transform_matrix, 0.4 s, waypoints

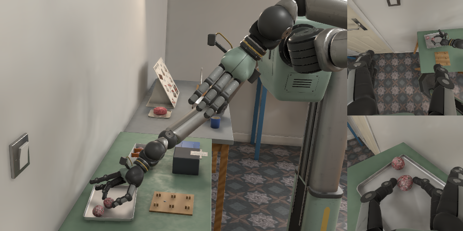R 642 111 35, 62 55 -56, 71 -70 10, 34, tips 0 -27 145, 23 98 133, 0 25 146, -23 100 132. L 379 437 495, 60 -5 -80, -22 -97 -11, 126, tips 0 76 145, 23 -74 147, 0 -74 147, -23 -74 147. Base. Camera 492 1367 754, -4 -95 -31, -100 3 5
right matrix: 0.336 0.708 0.621 0.642 0.463 -0.698 0.546 0.111 0.820 0.104 -0.563 0.035; gripper: 0.034; thumb: 0.000 -0.027 0.145; index: 0.023 0.098 0.133; middle: 0.000 0.025 0.146; ring: -0.023 0.100 0.132
left matrix: 0.770 -0.218 0.600 0.379 -0.238 -0.970 -0.048 0.437 0.592 -0.106 -0.799 0.495; gripper: 0.126; thumb: 0.000 0.076 0.145; index: 0.023 -0.074 0.147; middle: 0.000 -0.074 0.147; ring: -0.023 -0.074 0.147
base: 0.000 0.000 0.000

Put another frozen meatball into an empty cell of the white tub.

right matrix: 0.337 0.708 0.621 0.642 0.464 -0.698 0.545 0.110 0.820 0.104 -0.563 0.037; gripper: 0.016; thumb: 0.000 -0.016 0.142; index: 0.023 0.095 0.136; middle: 0.000 0.009 0.141; ring: -0.023 0.094 0.136
left matrix: 0.770 -0.218 0.600 0.379 -0.239 -0.970 -0.047 0.437 0.592 -0.107 -0.799 0.495
